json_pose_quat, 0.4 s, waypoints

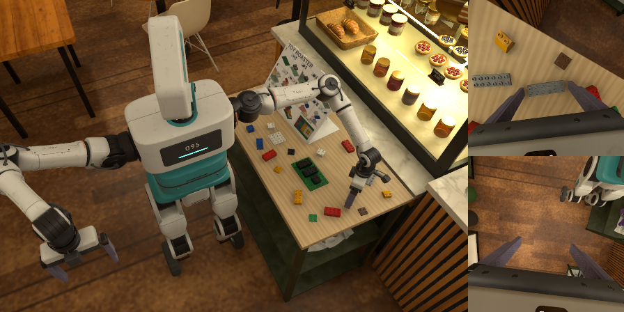R 366 -392 1151, 0 0 -100, 0 100 0, 128. L 332 602 805, 0 0 -100, 59 -81 0, 116. Base. Camera 873 -158 2146, -56 23 -80, 40 91 -2
{"right": {"position": [0.366, -0.392, 1.151], "rotation": [0.000, 0.001, 1.000, 0.000], "gripper": 0.128}, "left": {"position": [0.332, 0.602, 0.805], "rotation": [0.002, 0.951, 0.309, -0.001], "gripper": 0.116}, "base": [0.000, 0.000, 0.000]}

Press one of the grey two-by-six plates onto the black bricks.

{"left": {"position": [0.332, 0.602, 0.804], "rotation": [-0.002, 0.951, 0.309, 0.001], "gripper": 0.076}}
